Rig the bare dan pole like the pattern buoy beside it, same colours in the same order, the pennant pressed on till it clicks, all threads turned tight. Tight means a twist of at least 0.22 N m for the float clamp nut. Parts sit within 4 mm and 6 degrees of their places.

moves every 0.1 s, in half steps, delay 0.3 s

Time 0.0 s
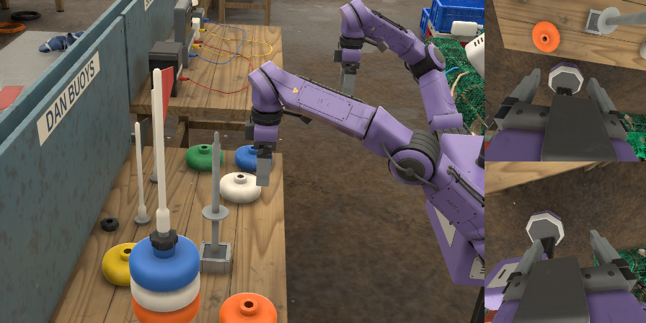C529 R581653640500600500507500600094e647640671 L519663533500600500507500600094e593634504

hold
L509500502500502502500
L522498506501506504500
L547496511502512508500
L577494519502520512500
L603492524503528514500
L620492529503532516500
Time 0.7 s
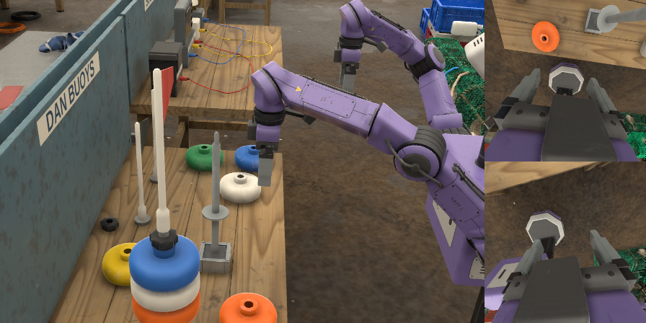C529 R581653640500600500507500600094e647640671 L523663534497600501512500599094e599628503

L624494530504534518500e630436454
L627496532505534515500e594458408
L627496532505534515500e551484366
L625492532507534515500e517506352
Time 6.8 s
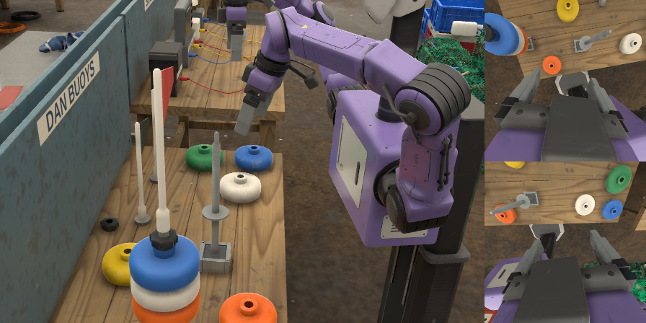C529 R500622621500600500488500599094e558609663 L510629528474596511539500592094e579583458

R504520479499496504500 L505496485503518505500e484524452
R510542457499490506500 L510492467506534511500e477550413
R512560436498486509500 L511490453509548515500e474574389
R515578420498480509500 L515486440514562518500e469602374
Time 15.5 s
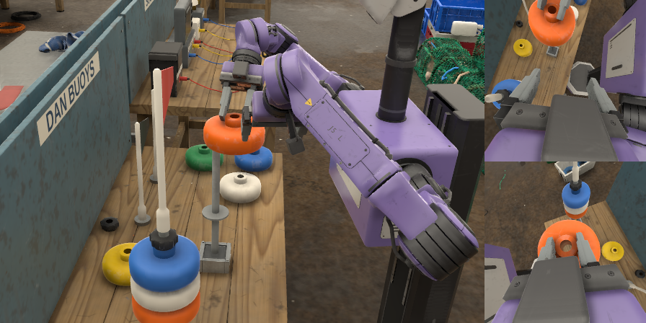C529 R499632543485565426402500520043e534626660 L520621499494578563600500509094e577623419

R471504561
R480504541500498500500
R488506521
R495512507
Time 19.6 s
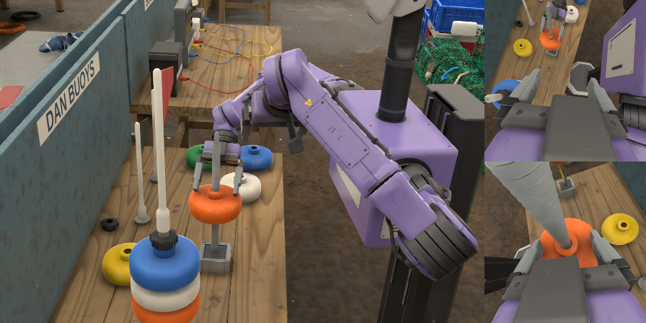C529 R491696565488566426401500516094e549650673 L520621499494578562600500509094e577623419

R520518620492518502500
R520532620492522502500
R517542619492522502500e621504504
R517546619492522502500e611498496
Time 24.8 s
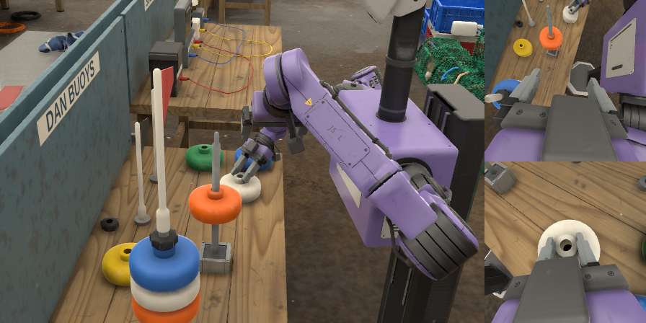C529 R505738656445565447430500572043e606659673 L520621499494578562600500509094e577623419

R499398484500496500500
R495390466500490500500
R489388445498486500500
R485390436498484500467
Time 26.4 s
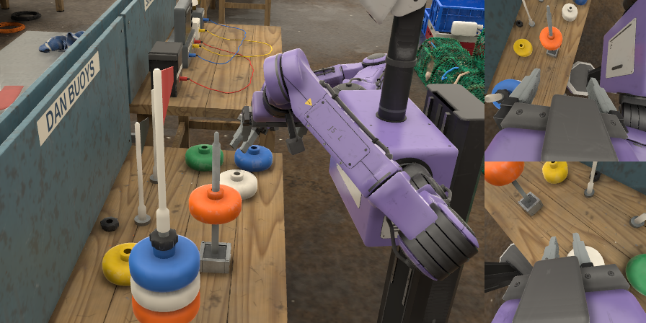C529 R504708646450565442424500566040e611648671 L520621499494578562600500509094e577623419

R521576577498516502500
R520572569500518500500
R517560556500516500500
R511542536500514500500
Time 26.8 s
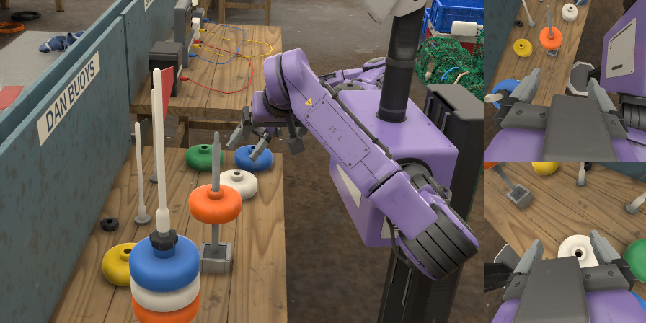C529 R507719658445563446430500571094e613652670 L520621499494578562600500509094e577623419

R507526523500510500500
R504512509
hold
hold
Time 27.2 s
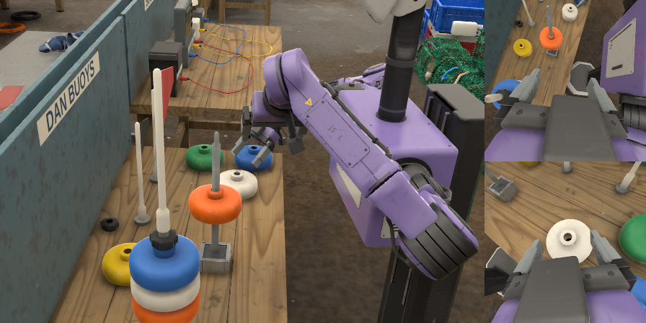C529 R509728665441563450436500577094e614655670 L520621499494578562600500509094e577623419

R498502500500502500472
R493508495
R486516489
R476528480502500500500
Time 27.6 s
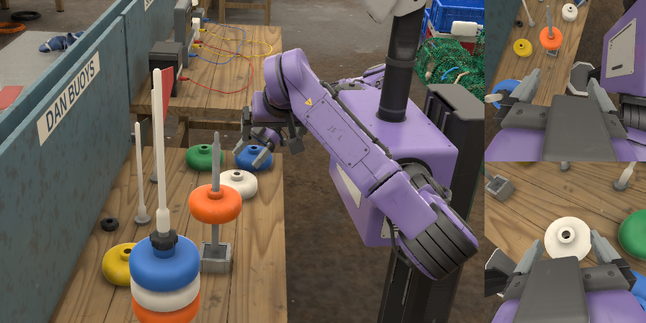C529 R510729666440563451437500577089e614655670 L520621499494578562600500509094e577623419

R468538474
R469542476
R475538478
R483530487
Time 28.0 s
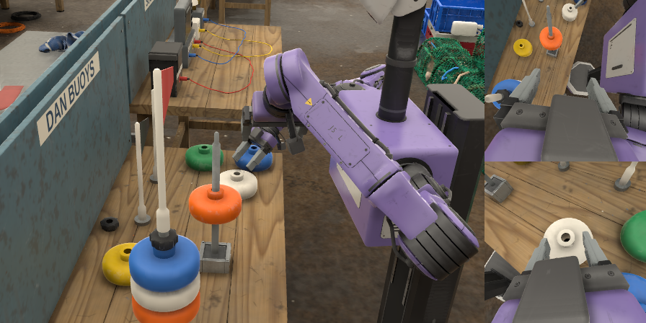C529 R506733663440564452437500578066e610657671 L520621499494578562600500509094e577623419

R490524492
R495514495
hold
hold
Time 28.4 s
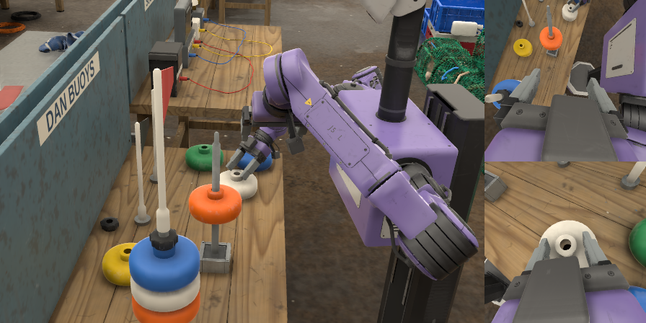C529 R502739660440564452437500578066e605660673 L520621499494578562600500509094e577623419

hold
R500500500500500500460
R500500500500500500460
R500500500500500500460
R500500500500500500490
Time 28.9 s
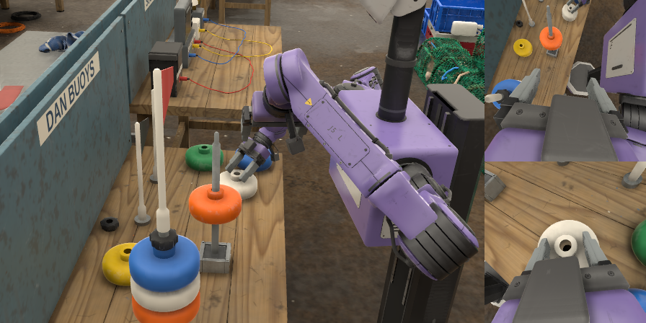C529 R502740660440564452437500578064e605660673 L520621499494578562600500509094e577623419

R500500500500500500490
R500498500500500500490
hold
hold
R500500500
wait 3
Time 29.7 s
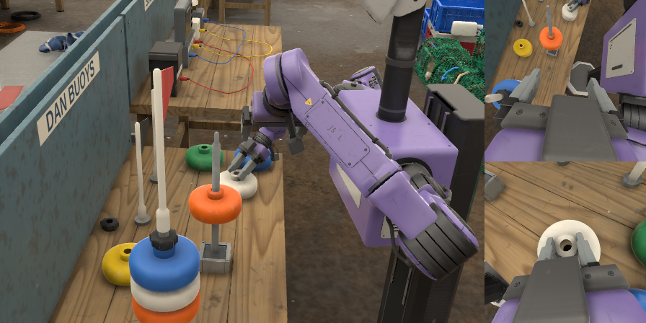C529 R502740660440564452437500578043e605660673 L520621499494578562600500509094e577623419

R500486502
R502468502
R504440501
R505416495500498500500
R502396479500494500500
R496388460498488500500
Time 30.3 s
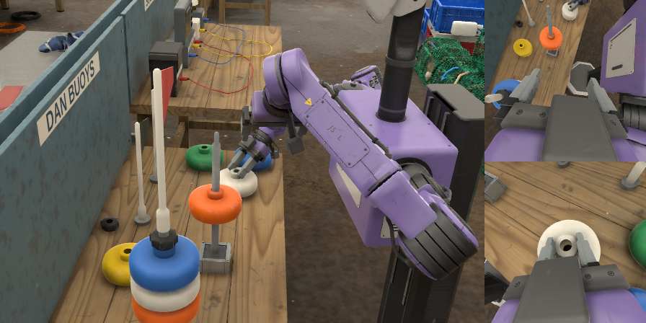C529 R502735660440564452437500578043e606657673 L520621499494578562600500509094e577623419

R491388443498484500500
R486388429498480500500
R483390424500478500500
R482390420500478500500
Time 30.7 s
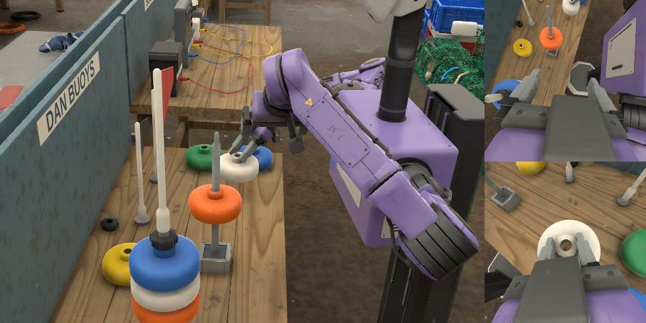C529 R502716655443564449433500574043e610650672 L520621499494578562600500509094e577623419

R484390422498478502500
R484390422498478502500
R484390422498478502500
R482390422498478500500
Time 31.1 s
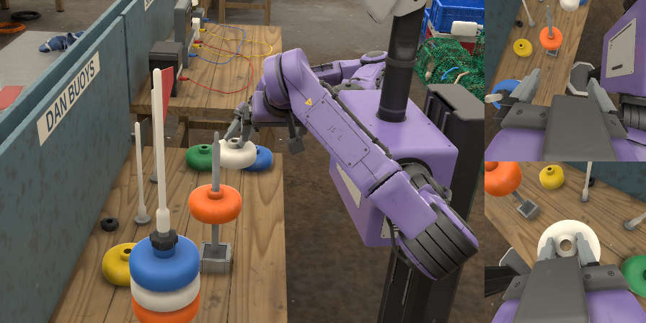C529 R499695639451564441423500564043e609645672 L520621499494578562600500509094e577623419

R481390422498478500500
R479390423498478500500
R479390423500478500500
R479390423500478500500
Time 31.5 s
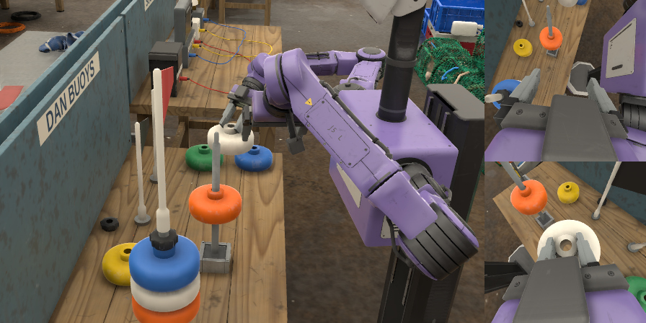C529 R496678627458564436416500554043e602644675 L520621499494578562600500509094e577623419

R479390425500478500500
R477390423498478500500
R476394421498478500500
R477398417498478500500
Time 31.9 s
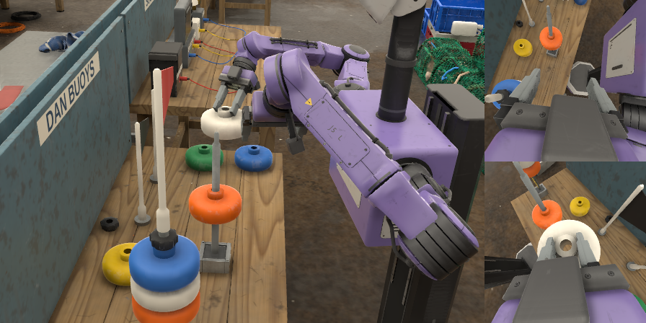C529 R492656612469565430409500541043e587644679 L520621499494578562600500509094e577623419

R480410410498480500500
R487426403498482502500
R493448395498486502500e400490467
R499466392498488502500
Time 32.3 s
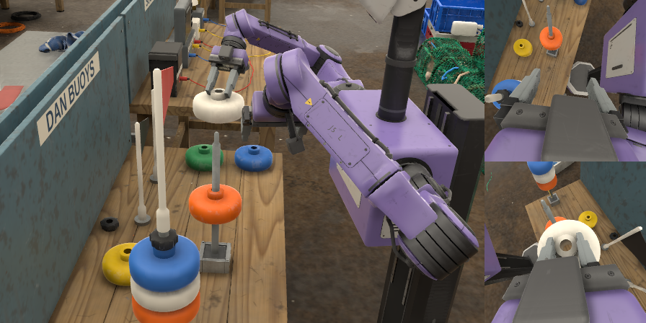C529 R488639597478564426404501529043e563646678 L520621499494578562600500509094e577623419

R505484391500490500500
R509496392500492500500
R509504400500494500500
R509504413498496500500
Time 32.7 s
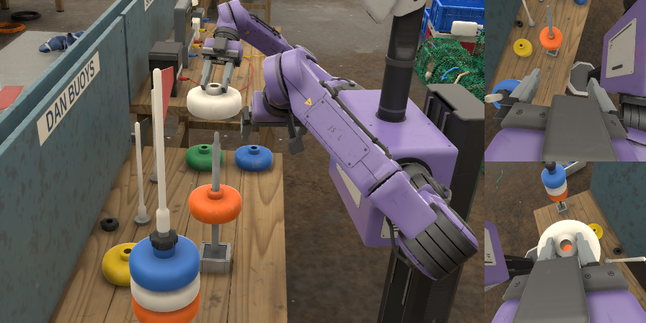C529 R488633579484564425402500521043e546644672 L520621499494578562600500509094e577623419

R508502435498496500500
R506502456
R502508479
R500512492
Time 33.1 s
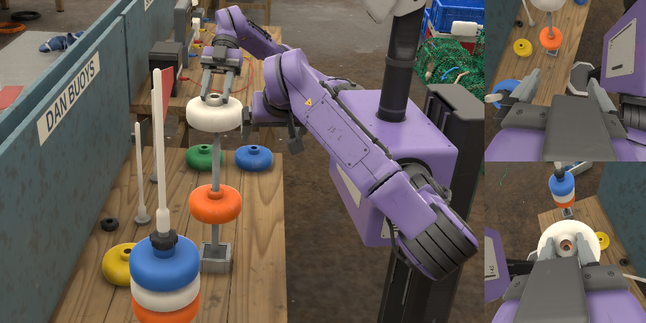C529 R489633564486564425402500518043e536642666 L520621499494578562600500509094e577623419

R500510500
hold
hold
hold
